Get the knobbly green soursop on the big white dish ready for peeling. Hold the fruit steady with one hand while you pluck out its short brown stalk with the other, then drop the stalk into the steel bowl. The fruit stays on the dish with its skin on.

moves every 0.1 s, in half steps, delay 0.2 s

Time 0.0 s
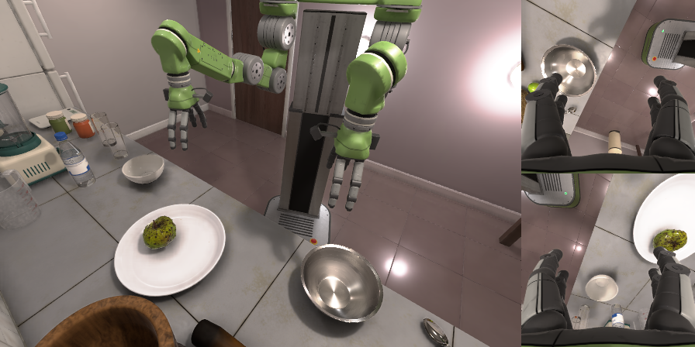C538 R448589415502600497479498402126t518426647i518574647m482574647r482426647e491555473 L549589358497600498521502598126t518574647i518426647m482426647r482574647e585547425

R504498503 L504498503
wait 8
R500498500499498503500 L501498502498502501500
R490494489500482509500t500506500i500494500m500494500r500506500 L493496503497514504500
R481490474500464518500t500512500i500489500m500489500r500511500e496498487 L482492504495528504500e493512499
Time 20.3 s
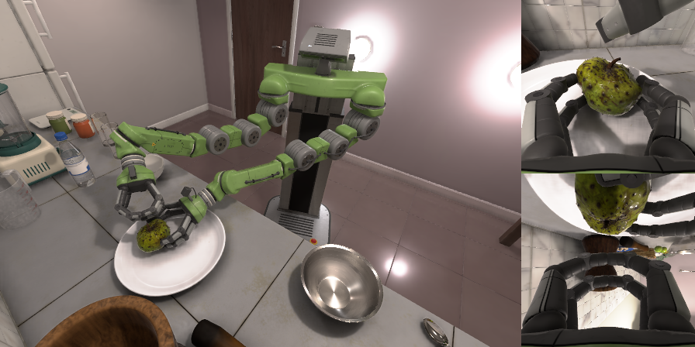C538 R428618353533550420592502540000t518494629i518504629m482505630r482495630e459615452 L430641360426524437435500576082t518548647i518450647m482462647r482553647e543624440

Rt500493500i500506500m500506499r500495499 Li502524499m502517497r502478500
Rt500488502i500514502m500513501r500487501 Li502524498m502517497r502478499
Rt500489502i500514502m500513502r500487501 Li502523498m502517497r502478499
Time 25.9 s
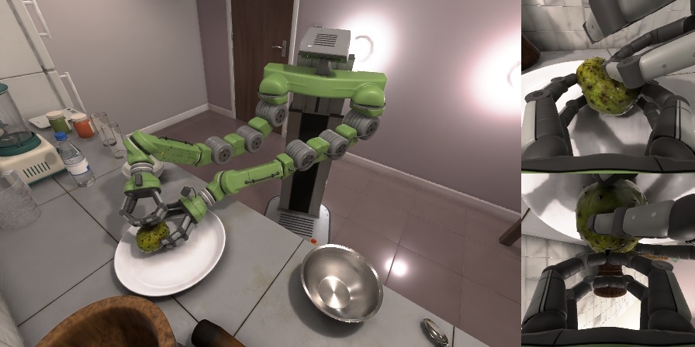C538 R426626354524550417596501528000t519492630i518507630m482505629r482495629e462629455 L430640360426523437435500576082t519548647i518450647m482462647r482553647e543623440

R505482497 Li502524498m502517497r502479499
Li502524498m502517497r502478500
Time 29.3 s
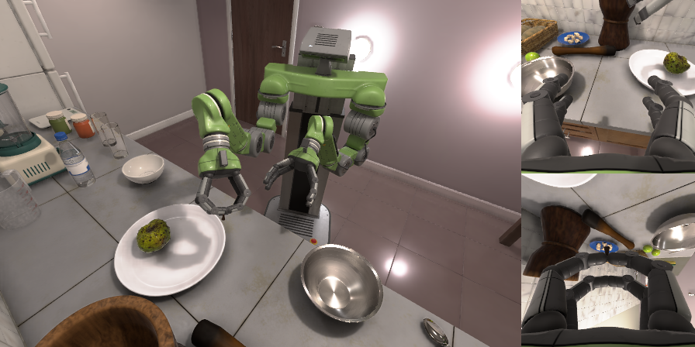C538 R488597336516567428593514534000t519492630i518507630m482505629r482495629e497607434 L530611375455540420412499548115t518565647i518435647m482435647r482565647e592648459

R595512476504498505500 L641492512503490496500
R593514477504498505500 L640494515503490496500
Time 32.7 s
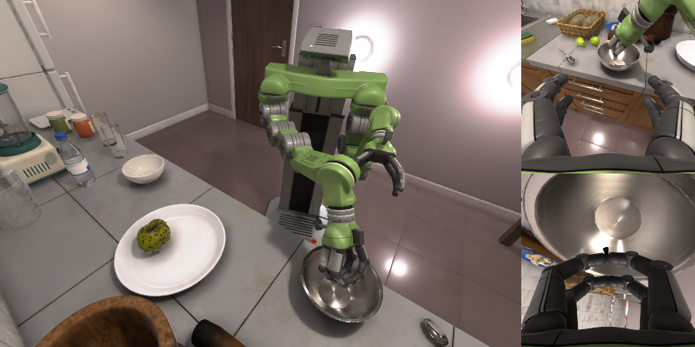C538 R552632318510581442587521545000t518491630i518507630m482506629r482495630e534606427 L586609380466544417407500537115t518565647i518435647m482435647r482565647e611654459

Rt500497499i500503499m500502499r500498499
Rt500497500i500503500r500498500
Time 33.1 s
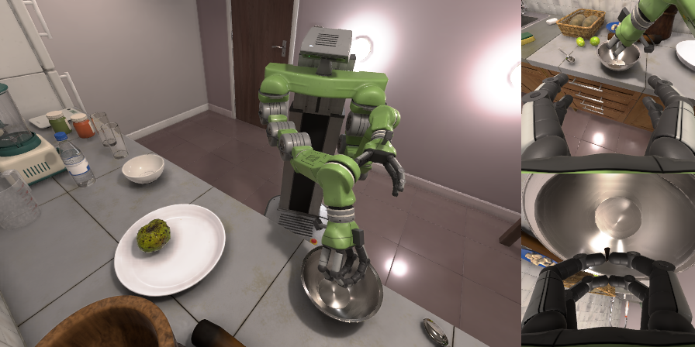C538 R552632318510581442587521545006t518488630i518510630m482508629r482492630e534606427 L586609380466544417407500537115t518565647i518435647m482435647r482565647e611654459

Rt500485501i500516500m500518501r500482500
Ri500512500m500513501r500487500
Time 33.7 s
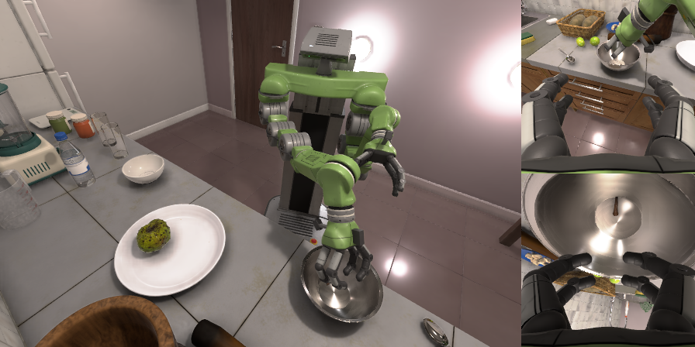C538 R552632318510581442587521545041t518471631i518528631m482527630r482473630e534606427 L586609380466544417407500537115t518565647i518435647m482435647r482565647e611654459

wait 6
R498490505
R496476511
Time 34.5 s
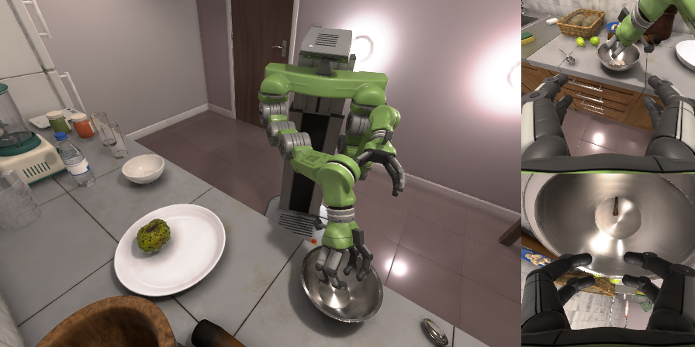C538 R552632318510581442587521545040t518472630i518528631m482528630r482472630e534606427 L586609380466544417407500537115t518565647i518435647m482435647r482565647e611654459

R496458520
R494444529
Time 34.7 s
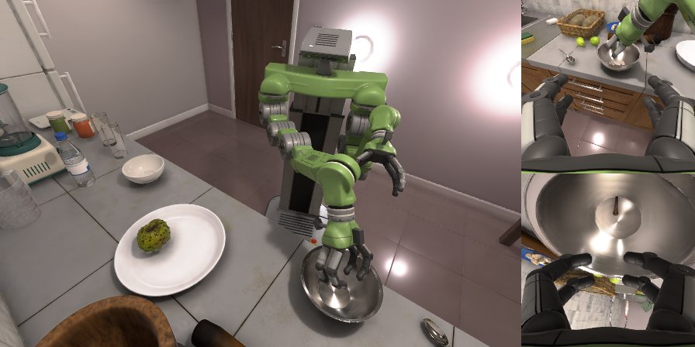C538 R552630319510581442587521545040t518472630i518528631m482528630r482472630e534605427 L586609380466544417407500537115t518565647i518435647m482435647r482565647e611654459

R494436538
R490436545
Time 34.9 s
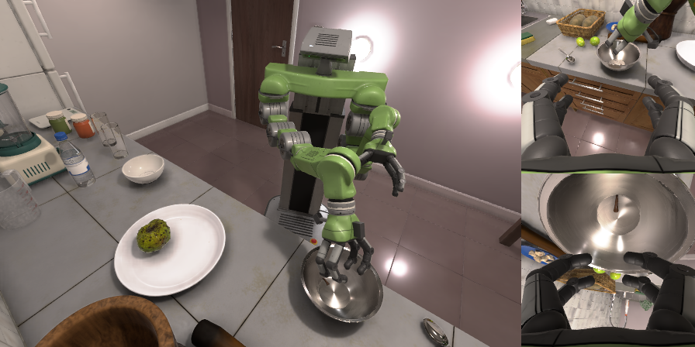C538 R552625321510581442587521545040t518472630i518528631m482528630r482472630e533604428 L586609380466544417407500537115t518565647i518435647m482435647r482565647e611654459

R489444552
R488450554
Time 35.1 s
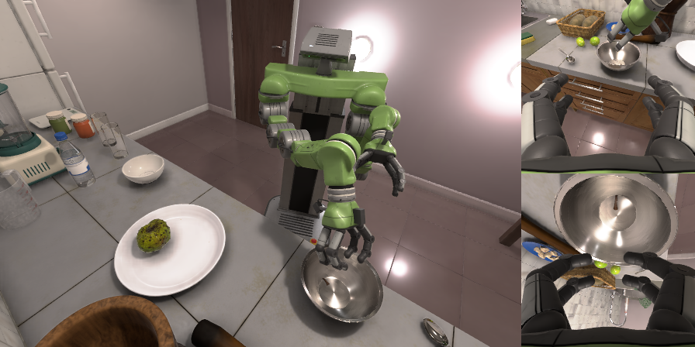C538 R551618325510581442587522544040t518472630i518528631m482528630r482472630e533604429 L586609380466544417407500537115t518565647i518435647m482435647r482565647e611654459

R490462549
R493474537
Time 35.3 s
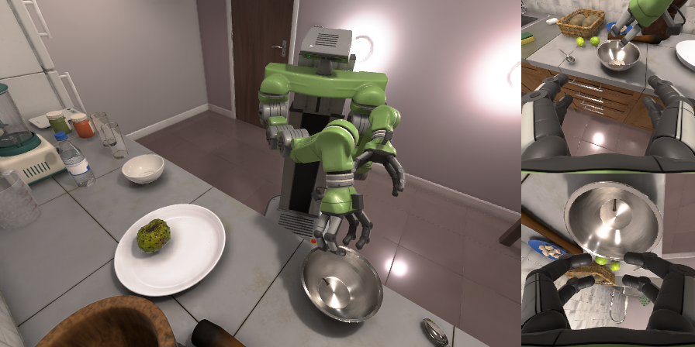C538 R550613331510581442587522544040t518472630i518528631m482528630r482472630e533605431 L586609380466544417407500537115t518565647i518435647m482435647r482565647e611654459

R495488522
hold
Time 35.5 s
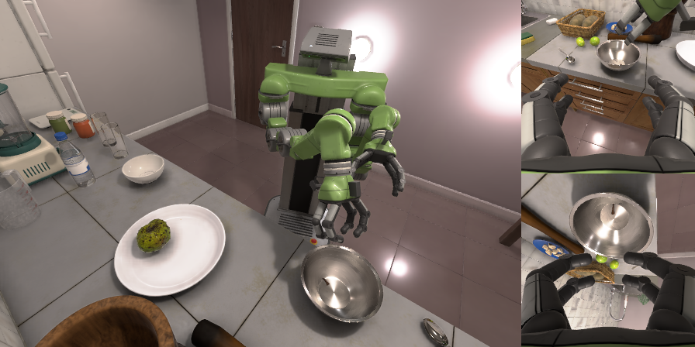C538 R550610335510581442587522544040t518472630i518528631m482528630r482472630e533605432 L586609381466544417407500537115t518565647i518435647m482435647r482565647e611654459

R498498505
hold
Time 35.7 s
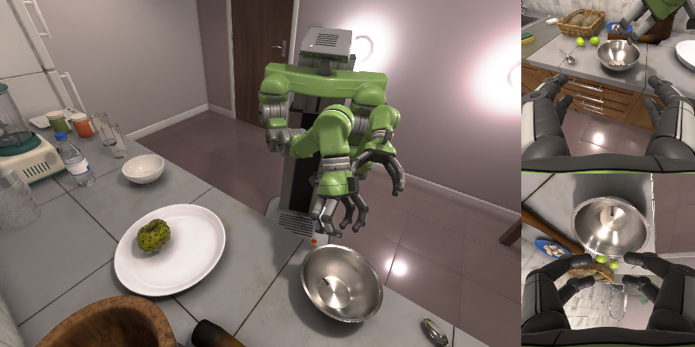C538 R549609336510581442587521544040t518472630i518528631m482528630r482472630e533606433 L586609380466544417407500537115t518565647i518435647m482435647r482565647e611654459

hold
hold
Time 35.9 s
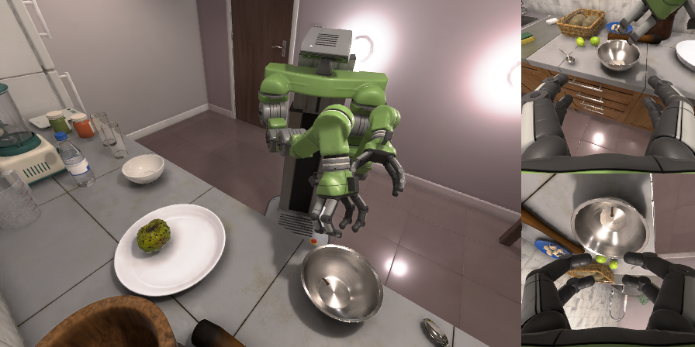C538 R549609336510581442587521545040t518472630i518528631m482528630r482472630e533605433 L586609380466544417407500537115t518565647i518435647m482435647r482565647e611654458

hold
hold
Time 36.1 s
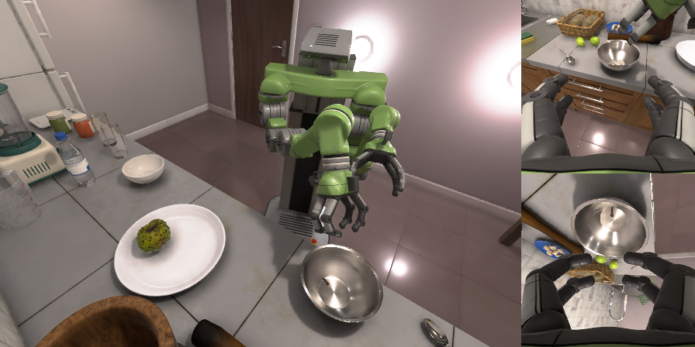C538 R549609336510581442587521545040t518472630i518528631m482528630r482472630e533605433 L586609380466544417407500537115t518565647i518435647m482435647r482565647e611654459

hold
hold
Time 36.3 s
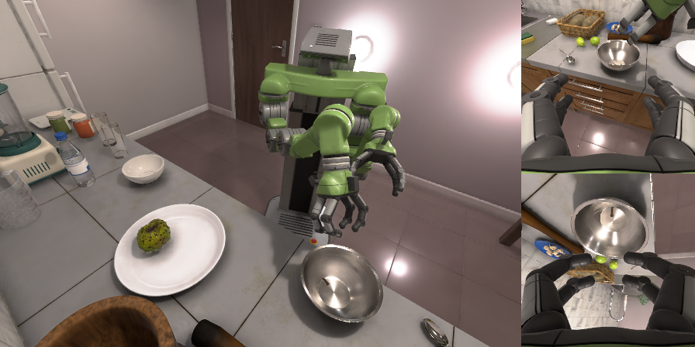C538 R549609336510581442587521545040t518472630i518528631m482528630r482472630e533605433 L586609380466544417407500537115t518565647i518435647m482435647r482565647e611654459

hold
hold
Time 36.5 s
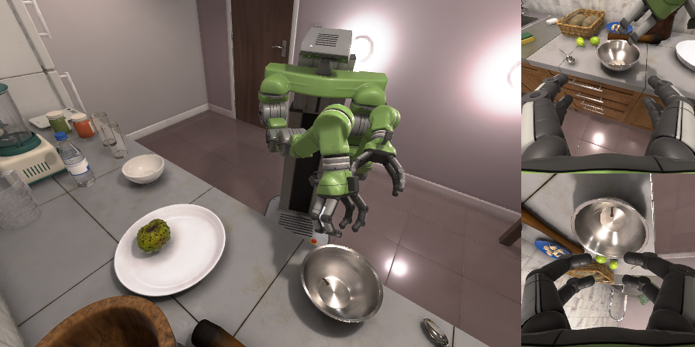C538 R549609336510581442587521545040t518472630i518528631m482528630r482472630e533605433 L586609380466544417407500537115t518565647i518435647m482435647r482565647e611654459

hold
hold
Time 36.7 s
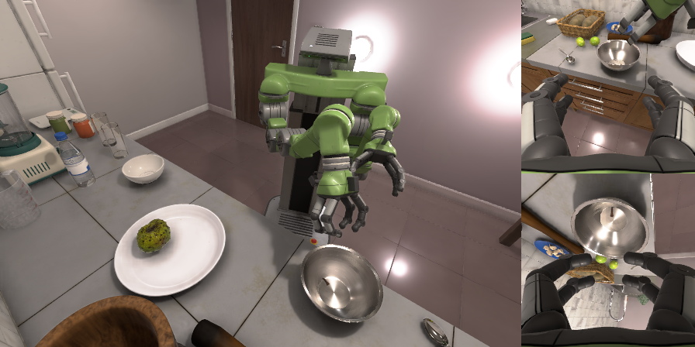C538 R549609336510581442587521545040t518472630i518528631m482528630r482472630e533605433 L586609380466544417407500537115t518565647i518435647m482435647r482565647e611654459

done
